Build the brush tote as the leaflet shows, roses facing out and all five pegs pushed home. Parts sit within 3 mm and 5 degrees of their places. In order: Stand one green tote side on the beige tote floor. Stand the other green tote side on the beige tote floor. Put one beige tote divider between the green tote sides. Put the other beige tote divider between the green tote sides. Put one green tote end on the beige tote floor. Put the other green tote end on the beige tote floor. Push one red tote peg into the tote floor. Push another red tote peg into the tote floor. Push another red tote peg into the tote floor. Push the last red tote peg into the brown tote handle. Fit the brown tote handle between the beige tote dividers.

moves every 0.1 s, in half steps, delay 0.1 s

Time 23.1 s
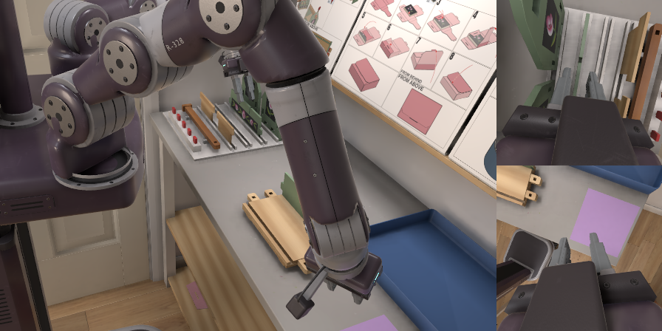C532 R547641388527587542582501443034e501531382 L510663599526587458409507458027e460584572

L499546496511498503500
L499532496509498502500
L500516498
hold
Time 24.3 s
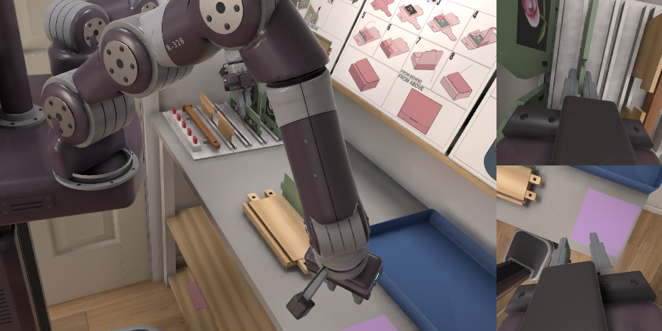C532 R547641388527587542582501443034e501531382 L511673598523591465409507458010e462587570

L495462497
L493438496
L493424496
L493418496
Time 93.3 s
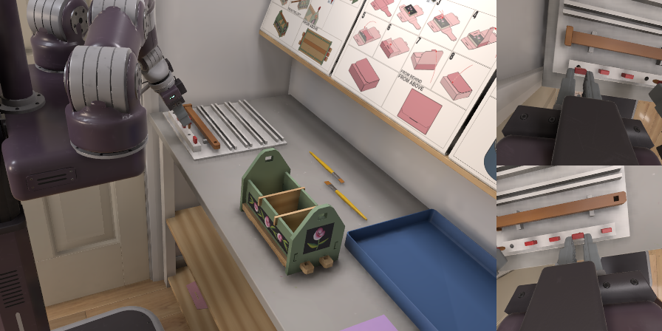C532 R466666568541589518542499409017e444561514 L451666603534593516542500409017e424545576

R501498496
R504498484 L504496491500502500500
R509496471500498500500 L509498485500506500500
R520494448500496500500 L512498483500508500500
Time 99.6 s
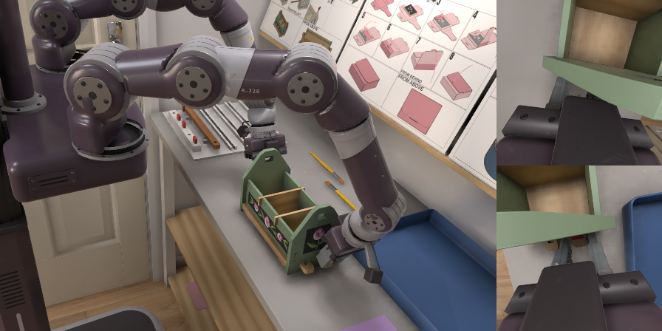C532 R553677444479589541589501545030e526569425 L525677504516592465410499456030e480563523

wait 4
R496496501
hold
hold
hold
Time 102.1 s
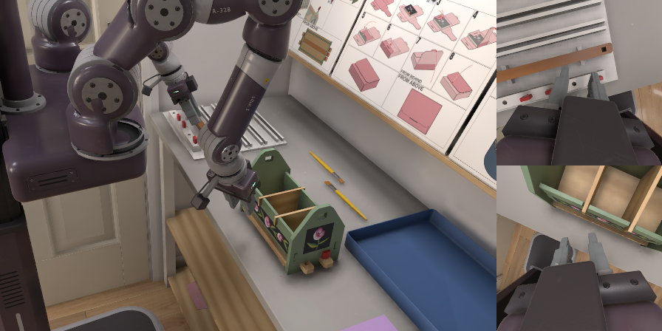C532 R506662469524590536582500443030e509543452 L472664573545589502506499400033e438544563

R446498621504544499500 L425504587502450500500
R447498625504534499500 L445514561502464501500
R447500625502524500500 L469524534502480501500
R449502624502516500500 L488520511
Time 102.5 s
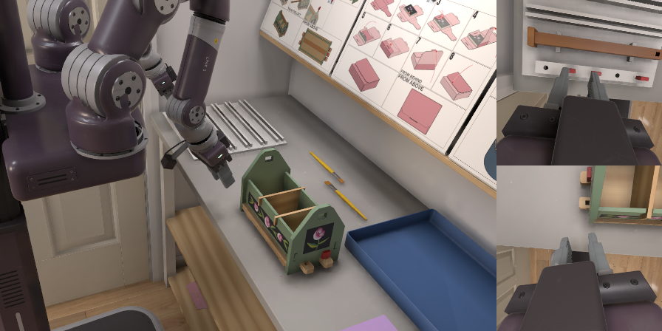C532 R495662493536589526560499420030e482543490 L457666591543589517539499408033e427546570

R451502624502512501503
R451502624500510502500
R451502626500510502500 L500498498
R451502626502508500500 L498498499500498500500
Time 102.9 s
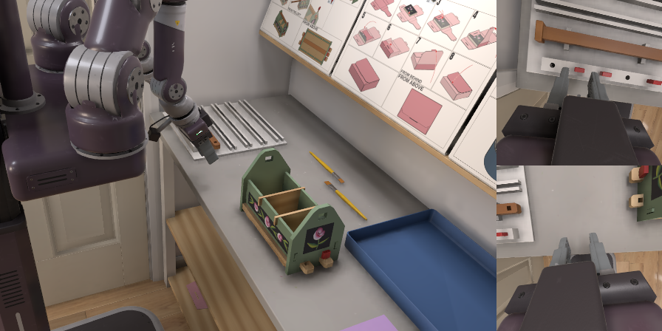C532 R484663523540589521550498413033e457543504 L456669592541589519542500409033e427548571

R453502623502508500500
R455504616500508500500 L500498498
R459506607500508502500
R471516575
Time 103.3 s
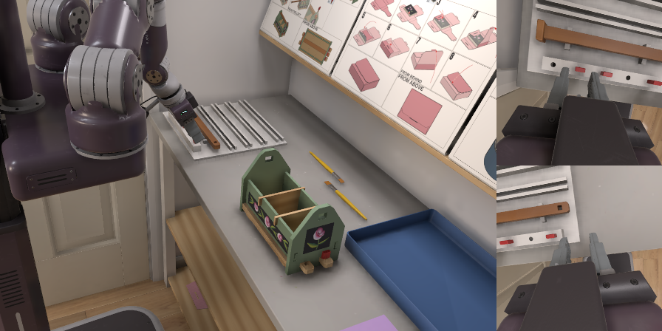C532 R475664546541589519545498411033e450548509 L456669593541589519543500410033e427548571

R485526541502502500500
R497522513
hold
hold
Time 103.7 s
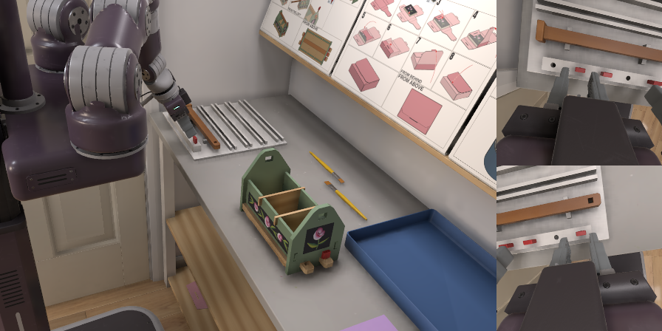C532 R470669557541589518542499409033e446557513 L456669593541589519542500409033e427548571

hold
hold
hold
R503498495
R504498493 L501498496
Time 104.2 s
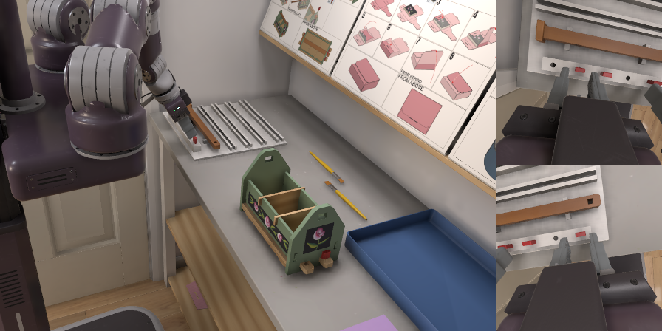C532 R470669557541589518542499409033e447557513 L456669593541589519542500409033e427548571

hold
hold
hold
R500514498 L499512496
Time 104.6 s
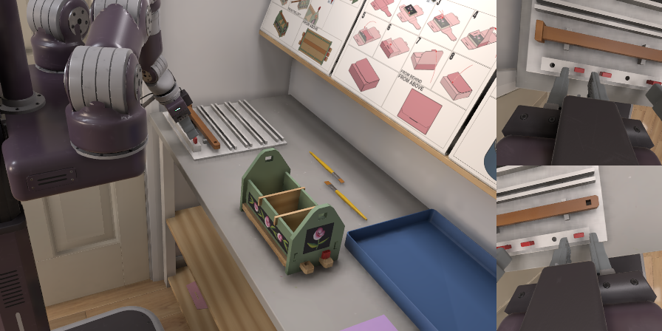C532 R471669557541589518542499409033e447557513 L456669592541589519542500409033e427548571

R500528498500500500497 L499528496500500500497
R501532498 L499532496
R500524500500498502500 L500524498502500500500
R500514498 L500512498
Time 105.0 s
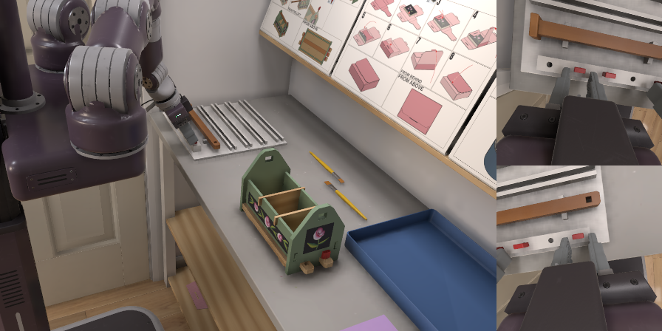C532 R471675557541589518542499409030e447561514 L456674592541589519542500409030e428553572

hold
hold
hold
R500498498500500500470 L500498498500500500470
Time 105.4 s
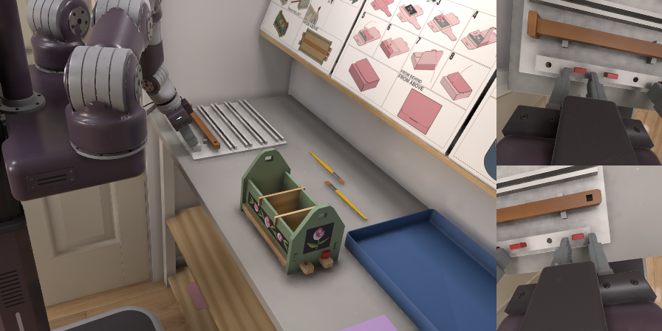C532 R471676557541590518543499410030e447562514 L456675592541589520542500409030e428555572

hold
hold
R499498496
R499496496 L500494498
R499478496 L500476498
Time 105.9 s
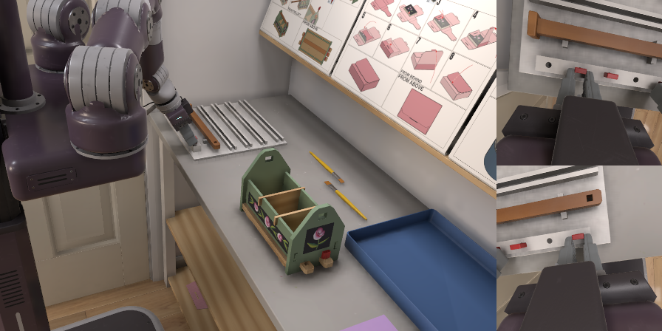C532 R471676557541590518543499410017e447562514 L456676592541589520542500409017e428555572

R500458498 L500458498
R500452498 L499454496
R499460496 L499460496
R500476498 L500476498
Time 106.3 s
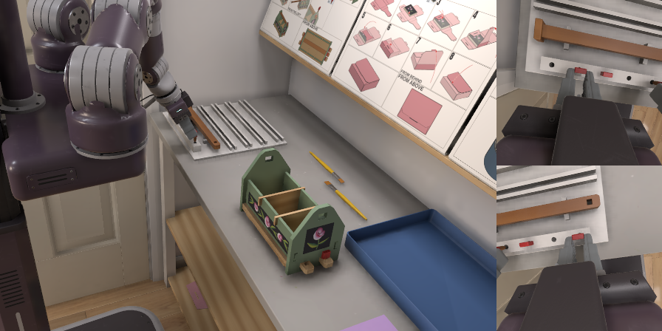C532 R471669557540590519543499410017e447557513 L456669592541589520542500409017e427549570

R500490498
hold
hold
hold
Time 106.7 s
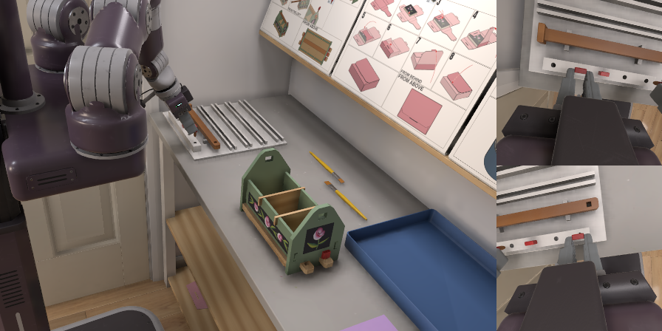C532 R471666557541590518543499410017e447554512 L456666592541589519542500409017e426546570

hold
hold
R498498499
hold
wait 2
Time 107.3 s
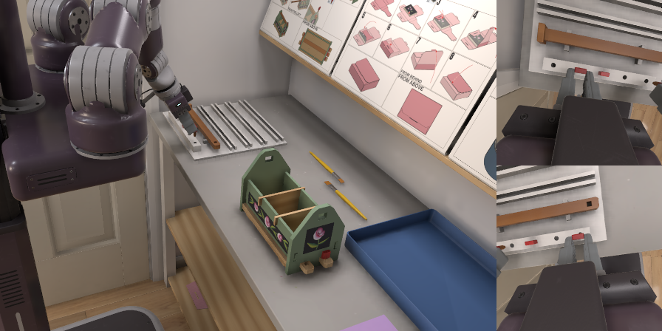C532 R471666557541590518543499410017e447554512 L456666592541589519542500409017e426546570

R504498483 L504498491500504500500
R512496466500498500500 L508496484500508500500
R522494441502496500500 L513496478500510500500
R532494416500494500500 L516498473500512500500
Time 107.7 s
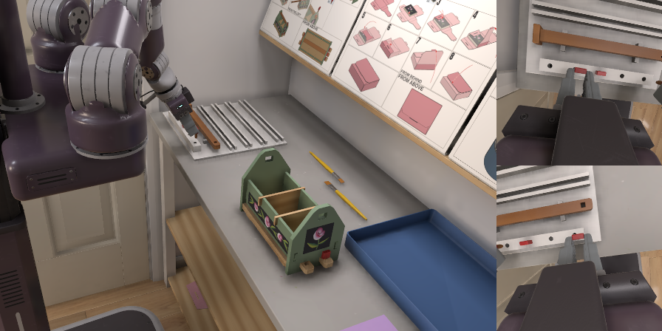C532 R473666551540589520544499410017e449551511 L458666590542589517538500408017e428546569

R539494393500492500500 L523498461500518500500
R544494378500492498500 L531496449500524500500
R546492371500492498500 L540496436500530498500
R548492372500492500500 L545498425500536498500
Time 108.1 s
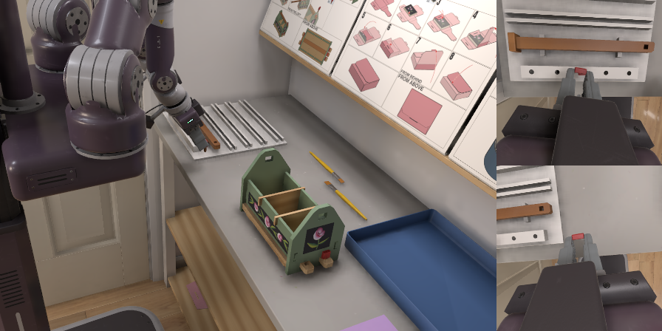C532 R481665530539589522549500413017e455546506 L463666582544589512526500403017e431545567

R548494372500492500500 L551498417500542498500
R548494372500492500500 L553496415500544498500
R549494374500488498500 L552498413498544500500
R549494376500484498500e612508435 L552498413498542500500
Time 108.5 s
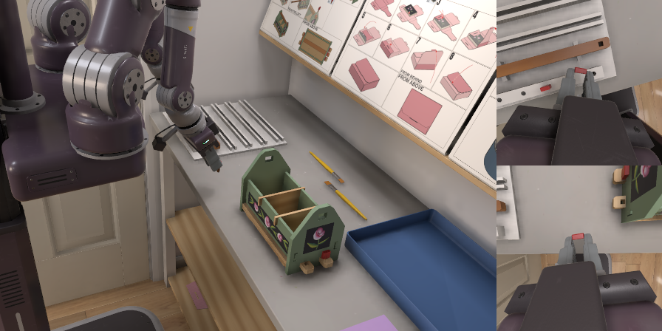C532 R491663504537590525555501417017e470543497 L474666565546589499496501400017e439545560

R551494376500474498500e637512406 L553498415498542499500e530500478
R554496377500464498500e586508433 L553496415500544498500e543502458
R554500379500456498500e636506311 L552496413500544498500e525500475
R558498378502446501500 L552496413500544498500
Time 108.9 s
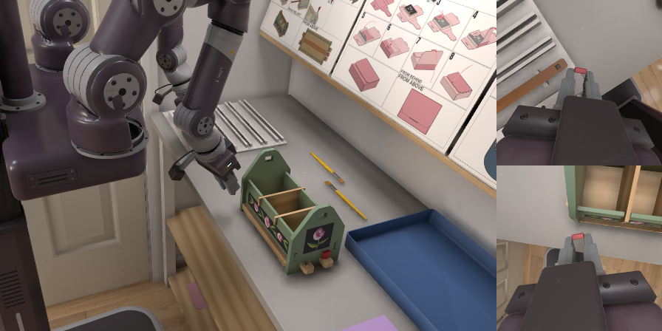C532 R503662477530590533574500433017e502544467 L486666545542589482462500408017e451546549

R560498376502442501500 L552496413500542500500
R556498379500442498500 L551496415500542500500
R551498384498442499500 L547496422498540499500
R549500391498446499500 L544498427498538499500
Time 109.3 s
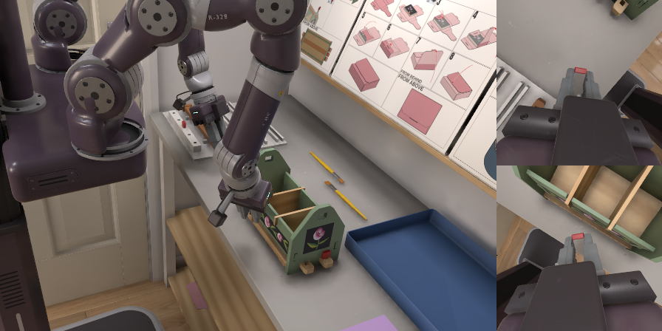C532 R513662456515588544594502465017e512542433 L496665529536589472439500421017e458546542

R550500395496448499500 L544498429498538499500
R552500396496448501500 L545498431500538498500
R564504412498444500500 L543498432500536500500
R585508446498440500500 L543500432498534500500
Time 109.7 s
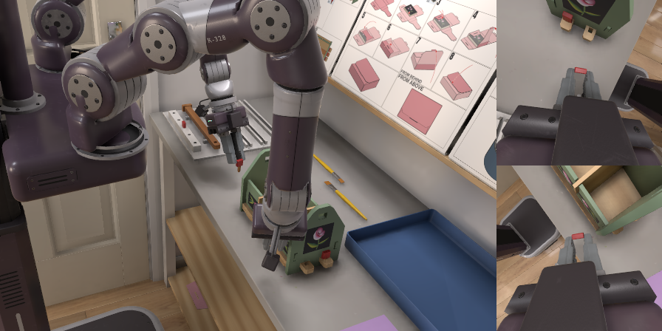C532 R526662432495588547600501509017e513544410 L507665512526589462418500443017e469548531

R596514486496442499500 L538506437498530499500
R586522524496454499500 L529514451498520499500
R560526543498470499500 L518518467500510498500
R525528541 L511520477500504498500
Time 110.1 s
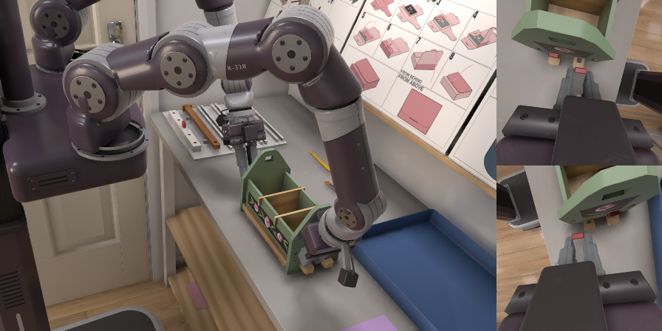C532 R542667433479589541591503542017e521555417 L513668501519589458410499457017e474553524

R501524531 L504514484
hold
R498502507500500498500
hold
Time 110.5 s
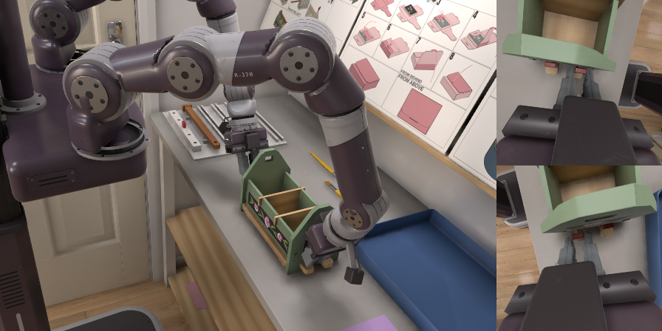C532 R543670437479589541590502543017e523558420 L514670499519589458409499458017e475555523

L499500502
hold
hold
R497496505 L497498503
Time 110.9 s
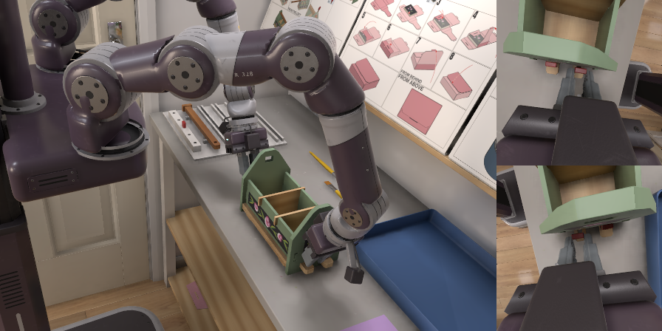C532 R543671437479589541590501543017e523558420 L514671499519589458410499457017e475555523

hold
hold
R499498502
hold
hold
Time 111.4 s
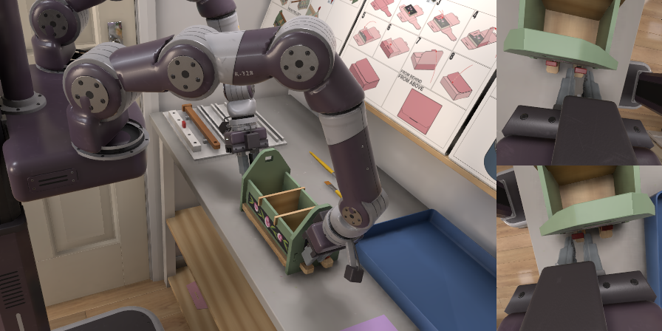C532 R543671437479589541590501543017e523558420 L514671499519589458410499457017e475555523

R497500503500498500500 L500502498500502500500
R496504507 L501506496500506498500
R496506507500498500500 L501510496500506498500
R497508505 L498510499
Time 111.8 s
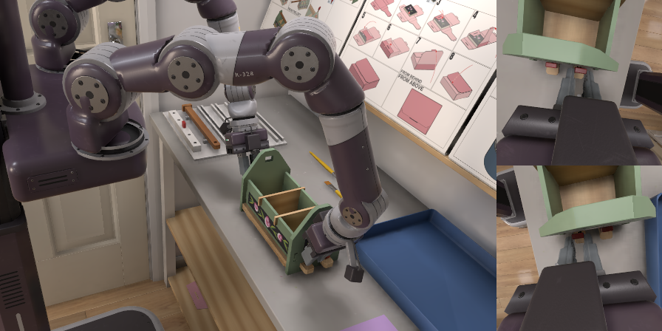C532 R543671438479589540590502544017e523558421 L514671499519589457409500459017e475556523

R497510503 L498510500
R496514501 L498514500
R496514501 L498516500
R498516500 L498514500
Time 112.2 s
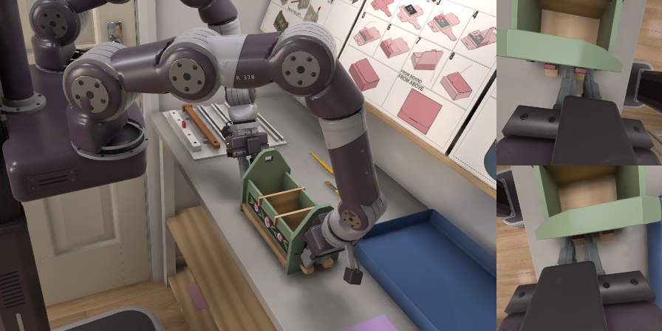C532 R542674438479589540590502544017e524561421 L514675499518588457408500460017e476560523

R498510500 L498510500
R498506500 L498508500
R498502500
hold
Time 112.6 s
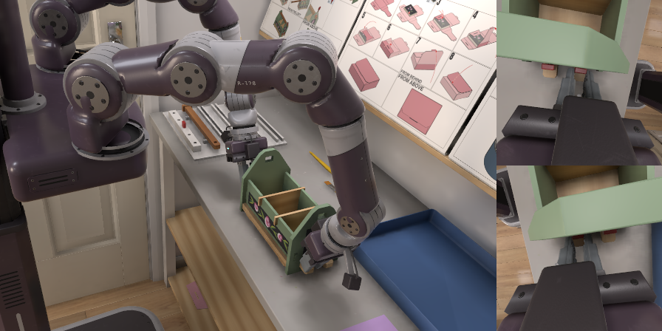C532 R542676439479589540590502544017e524563421 L515677499518588457408500460017e477561523

hold
R498500500500500500513 L498502500500500500513
hold
hold
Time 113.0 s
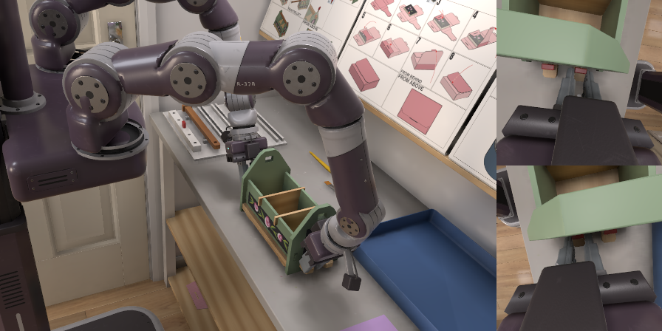C532 R542677438479589541590502544031e524563421 L515677499519588457408500460018e477561523

hold
R496496501 L496496501
hold
hold
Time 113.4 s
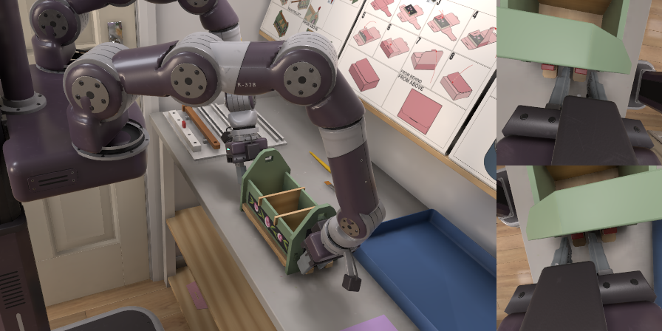C532 R542677438479589541590502544030e524563421 L515677499519588457408500460030e477561523

hold
R502478491501502498500 L492478510500498500500
R503456479501506498500 L484458527500496500500
R486440460500514500500 L474442554
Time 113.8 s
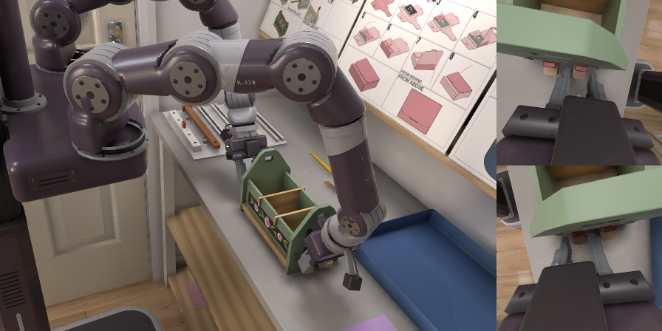C532 R543674437480589541590500543030e524562420 L514674500519588457409500459030e476560524

R457440451500522500500 L462442580502498501503
R423454457500532500500 L454454604
R399472476500544500500 L450472620505500503505
R405488526502552500500 L449484624
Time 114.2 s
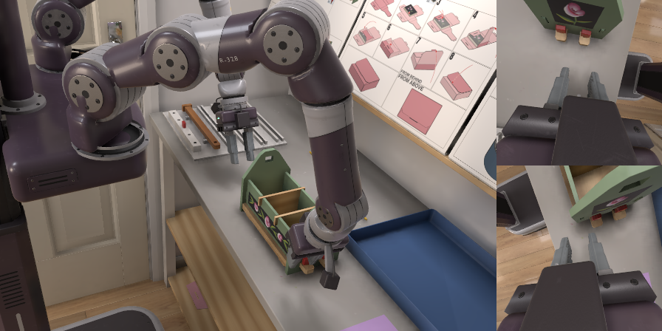C532 R532664428489589545597500525030e517549412 L507664518520589459409500458035e470548534

R423494573500556500500 L450486622505502503500
R437498600499556502500 L452486621505500505500
R443500609500556502500 L453486623507500504503
R446502615500556502500 L449486624507500504500
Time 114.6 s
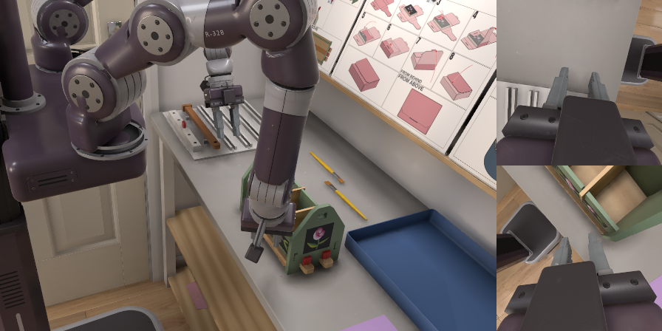C532 R517663444507589545599500484030e512542415 L497661543518590461409500458038e463545551

R447504616500558500500 L447484627
R443502619500560500500 L446484629505500503500
R443502619500558500500 L446484631507500504503
R445502619502554500500e392506704 L451486624507500504500e476502535
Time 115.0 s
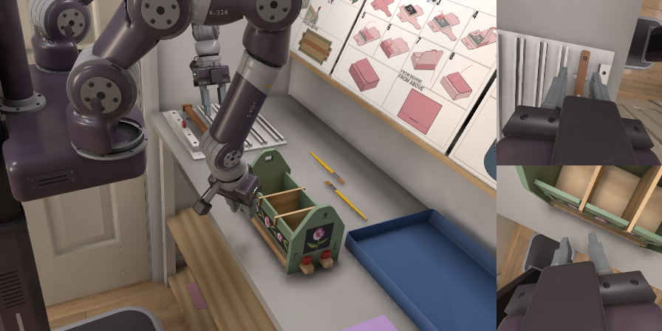C532 R506664467524590537583500444030e510545444 L487657570517592464409500458041e453543566

R446502621502548500500 L455486610
R444502621504538499500 L463488582505500503500
R446502621502528500500 L476490553
R448504620502520500500 L489494530
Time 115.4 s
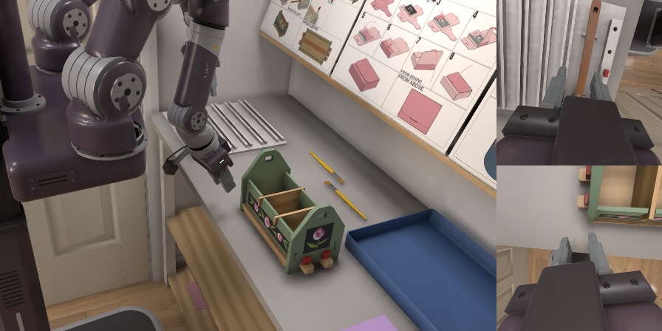C532 R495665492536590527561499421030e485545483 L478655590515593467409500458041e445545576

R448504620502514501500 L492496518
R448506620500510502500 L494498510
R450506622500506502503 L497498503
R450504622500506502500
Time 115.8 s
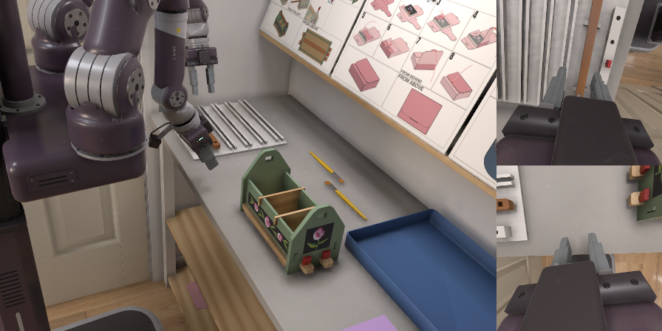C532 R485667518539590522552499415031e463545498 L477655594515593467409500458041e443546578

R450504622500506502500
R452504621500506502500
R452506621502504500500
R454504621502504500500
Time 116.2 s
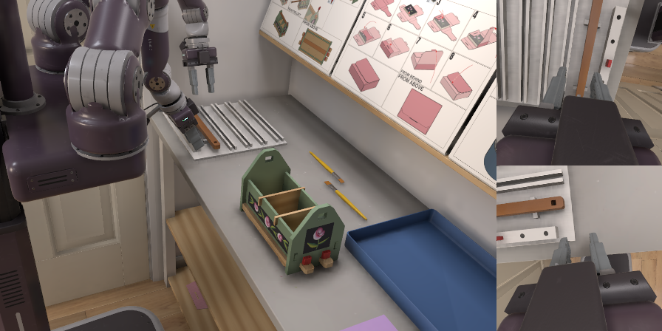C532 R475668544539590520548499412033e452550508 L477655594515594468409500458041e443546578

R454504619500506500500
R456504612500506502500
R461504600500506502500
R472502577
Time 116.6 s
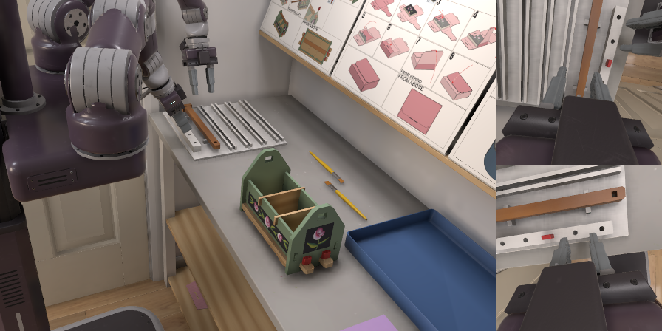C532 R464670569540590518544499410033e444562514 L477655594515594468409500458041e443546578

R482502550
R493500529502500500500
R498500515
R500498508
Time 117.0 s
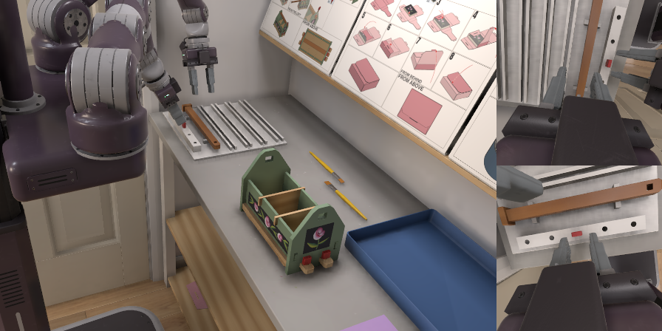C532 R460671579539590518542499409033e441574516 L477655594514594468409500458041e443546578

R500498502 L500498498
hold
hold
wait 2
R501498496 L501496496
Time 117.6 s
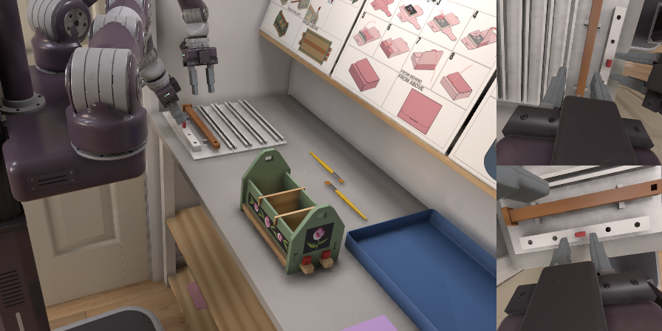C532 R460671580540590518543499410033e441574516 L477655594514593468409500458041e443546578

R502498493 L500496494
hold
R501496496500502500500
hold
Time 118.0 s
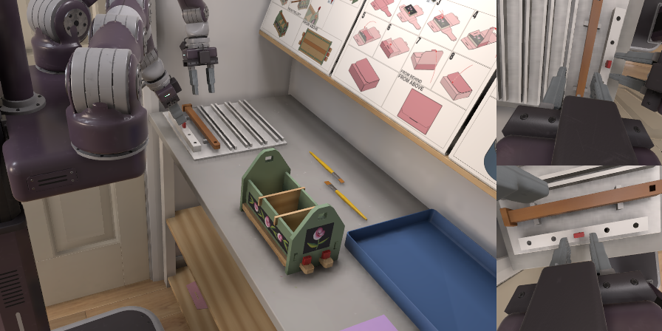C532 R461671580540590518542499409033e441574516 L477655594514594468409500458041e444545577

R500498498
R500504498
R500516498
R499522496500500500497
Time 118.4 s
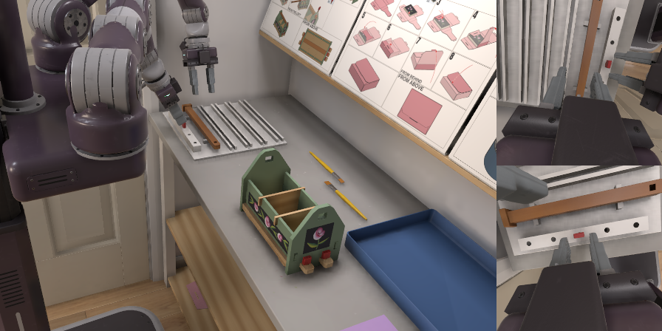C532 R461672580540590517542499409033e441576516 L477655594514593468409500458041e444545577

R499524496
R500514498
R499506496
hold
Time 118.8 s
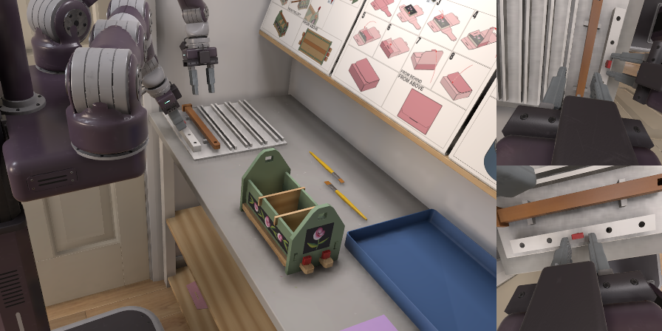C532 R461676580540590517542499409030e441579516 L477655594514593468409500458041e444545577

R500498498
R500498498
R500498498500500500470
hold
hold
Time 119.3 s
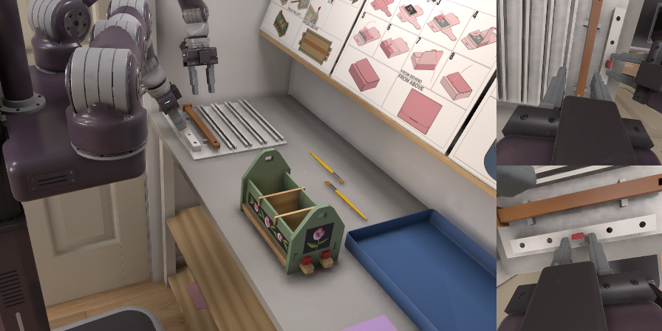C532 R461676580540590517542499409023e441579516 L477655594514593468409500458041e444545577

hold
R499488496
R499472496
R500462498
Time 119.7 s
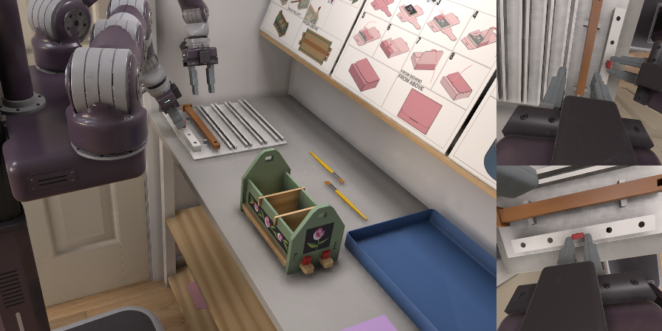C532 R461673580540590517542499409017e441577516 L477655594514593468409500458041e444545577

R499464496
R499474496
hold
hold
